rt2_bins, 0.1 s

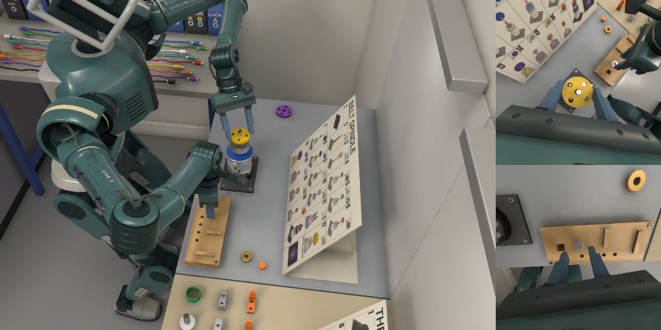R 333 -183 64, 0 0 -100, 18 -98 0, 37. L 387 -4 176, 25 -43 -87, -87 -50 0, 55. Base. Camera 517 -911 1103, -8 65 -76, 99 13 1

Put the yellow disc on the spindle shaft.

0 128 128 128 128 128 128 169 128 128 124 128 128 128 152 128 128 128
